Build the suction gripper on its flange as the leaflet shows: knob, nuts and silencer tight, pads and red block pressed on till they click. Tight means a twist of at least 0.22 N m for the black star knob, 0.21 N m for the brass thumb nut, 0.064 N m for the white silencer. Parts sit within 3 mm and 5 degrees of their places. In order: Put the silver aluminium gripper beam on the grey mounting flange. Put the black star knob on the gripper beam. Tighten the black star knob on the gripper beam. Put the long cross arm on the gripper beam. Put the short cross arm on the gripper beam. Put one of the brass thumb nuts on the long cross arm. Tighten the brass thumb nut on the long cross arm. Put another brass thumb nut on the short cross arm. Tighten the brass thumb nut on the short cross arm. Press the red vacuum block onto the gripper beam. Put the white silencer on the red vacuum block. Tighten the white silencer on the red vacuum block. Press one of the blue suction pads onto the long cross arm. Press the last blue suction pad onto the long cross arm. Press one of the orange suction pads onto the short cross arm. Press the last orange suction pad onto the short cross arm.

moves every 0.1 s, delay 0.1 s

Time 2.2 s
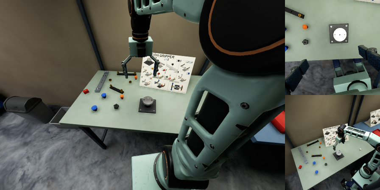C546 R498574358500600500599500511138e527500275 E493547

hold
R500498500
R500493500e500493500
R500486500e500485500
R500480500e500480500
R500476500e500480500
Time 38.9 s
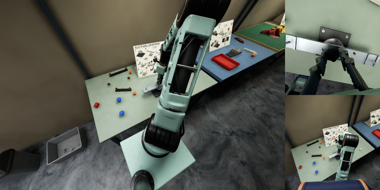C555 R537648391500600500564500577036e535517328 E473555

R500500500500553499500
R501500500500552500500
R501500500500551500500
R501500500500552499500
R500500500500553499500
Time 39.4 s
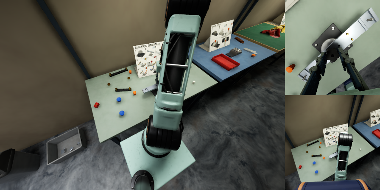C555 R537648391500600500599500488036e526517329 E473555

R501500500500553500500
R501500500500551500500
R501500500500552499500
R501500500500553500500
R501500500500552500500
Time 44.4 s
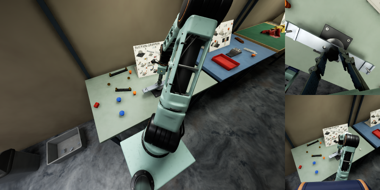C555 R537648391501600500533500594036e536518328 E473555

hold
hold
R500500500500501500500
R500500500500508500500
R500500500500517500500
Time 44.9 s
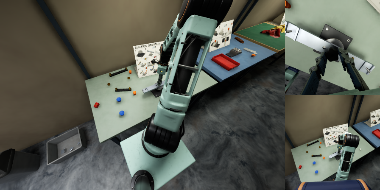C555 R537648391501600500536500593036e536518328 E473555

R500500500500530500500e495499500
R500500500500543500500
R500500500500549500500
R500500500501549500500
R500500500501550500500
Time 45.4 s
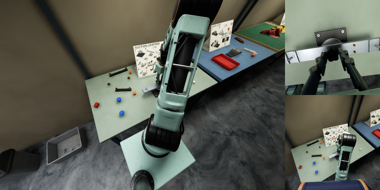C555 R537648391501600500588499547036e531517328 E473555

R500500500500551500500
R500500500500550500500
R501500500500550500500
R501500500500549500500
R501500500500550499500
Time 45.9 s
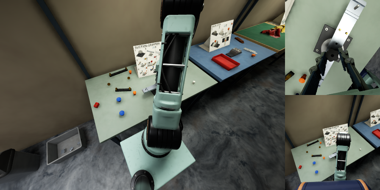C555 R537648391500600500589500455036e523517330 E473555

R501500500500551499500
R501500500500551500500
R501500500500550499500
R501500500500550499500
R501500500500551500500
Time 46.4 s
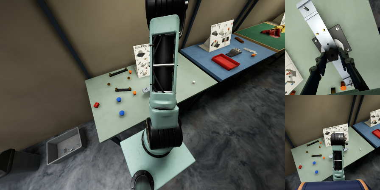C555 R537648391500600500513500401036e514518331 E473555

R501500500500549499500
R501500499500550499500
R501500499500550500500
R501500499499550500500
R501500499499550500500e485506503
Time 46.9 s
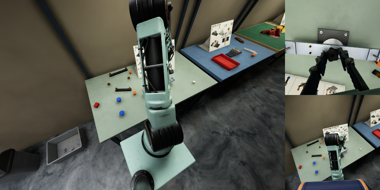C555 R536648391499600501426500433036e505521333 E473555

R501500499499550500500
R500500499499550500500
R500500499499549500500
R500500499499548500500
R500500499499538500500
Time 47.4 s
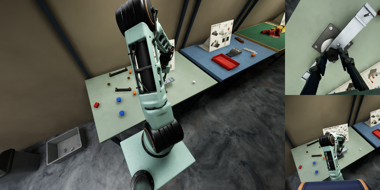C555 R536648392500600501402499521036e496524334 E473555

R500500499500526500500
R500500499500513500500
hold
hold
R500499499499500500514
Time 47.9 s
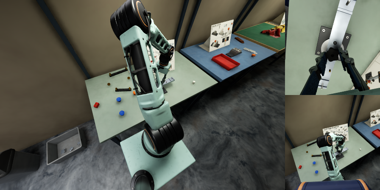C555 R536648392500600501415499552036e491527335 E473555

hold
R500499500
hold
R500501500500498500500
R500500500500491500500
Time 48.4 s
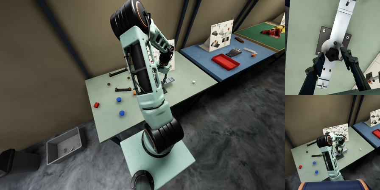C555 R536648392500600500414500552050e491527335 E473555

R500500500500482500500
R500500500500468500500
R500500500500455500500
R500500500500449501500
R500500500500447501500
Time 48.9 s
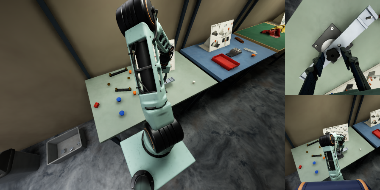C555 R536648391500600500400500497050e496524335 E473555

R500499500500447500500
R500500500500447500500
R500500500500447500500
R501500500500447500500
R500500500500446501500
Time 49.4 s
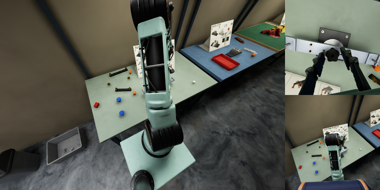C555 R537648391500600500450500413050e506520333 E473555

R500500500500447501500
R500500500500447500500
R500500500500447500500
R500500500500447500500
R500500500500448500500
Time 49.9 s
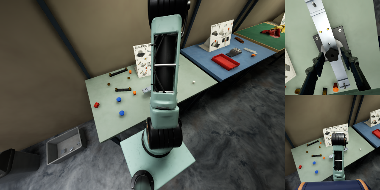C555 R537648391500600500549500413050e515518331 E473555

R500500500500448500500
R500500500500446500500
R500500500500447500500
R500500500499447500500
R500500500499447500500
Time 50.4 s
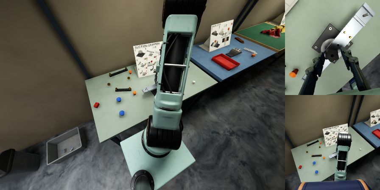C555 R537648391501600500600499496050e524517329 E473555

R500500500500450501500
R500500499500460501500
R500500500500473500460
R499500500500486500460
R500500500500496500460
